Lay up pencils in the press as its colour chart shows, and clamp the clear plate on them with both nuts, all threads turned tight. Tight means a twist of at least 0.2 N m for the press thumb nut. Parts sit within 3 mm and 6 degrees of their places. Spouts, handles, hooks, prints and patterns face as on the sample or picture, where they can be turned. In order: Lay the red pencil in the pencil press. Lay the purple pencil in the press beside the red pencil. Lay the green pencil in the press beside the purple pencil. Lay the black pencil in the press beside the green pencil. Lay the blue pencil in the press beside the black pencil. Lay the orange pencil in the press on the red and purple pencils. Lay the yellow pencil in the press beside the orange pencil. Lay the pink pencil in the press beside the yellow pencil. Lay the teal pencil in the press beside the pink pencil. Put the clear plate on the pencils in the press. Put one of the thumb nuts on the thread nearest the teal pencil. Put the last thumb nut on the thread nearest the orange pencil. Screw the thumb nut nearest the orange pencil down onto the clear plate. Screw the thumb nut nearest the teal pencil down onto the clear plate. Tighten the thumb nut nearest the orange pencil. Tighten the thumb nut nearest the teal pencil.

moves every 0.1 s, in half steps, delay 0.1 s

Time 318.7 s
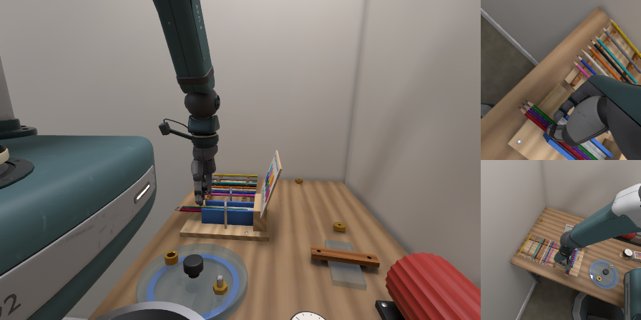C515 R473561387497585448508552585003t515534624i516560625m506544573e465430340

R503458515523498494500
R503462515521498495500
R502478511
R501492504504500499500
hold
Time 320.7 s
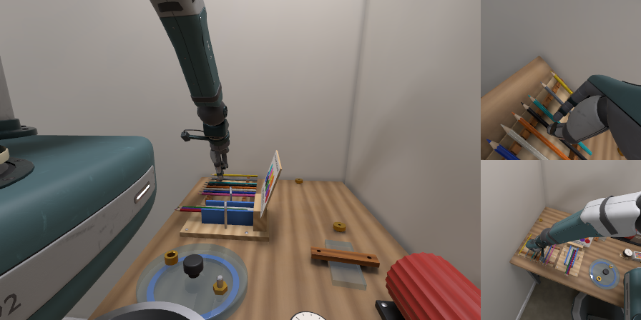C515 R481563436507599492510507599000t515536625i516558626m506544575e466446350

hold
R500502500
R499512498
R499522498
R499524498
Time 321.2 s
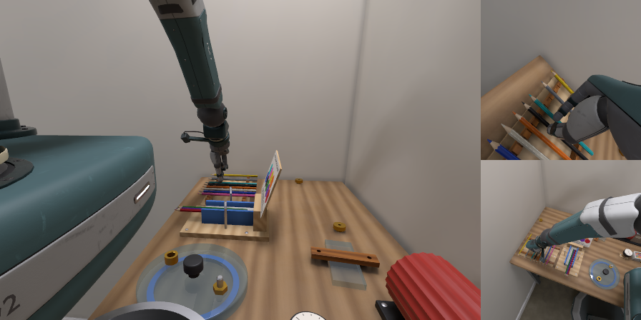C515 R481564436507599492510507599000t515536625i516558626m506544575e466446351

R501518497
R502512499
R500510500
R500508500
hold
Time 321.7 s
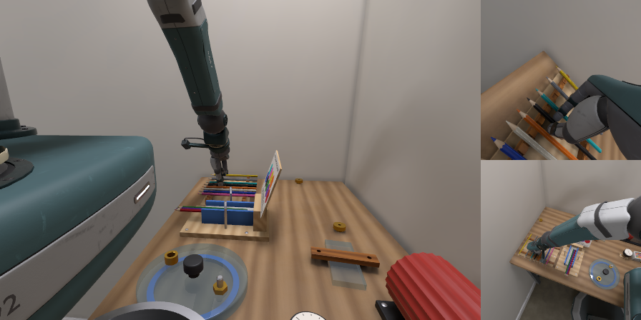C515 R481568436507599492510507599000t515536625i516557626m506544575e466449352

hold
Rt501500500
Rt501504499i501497499m500500499
Rm500500497
hold
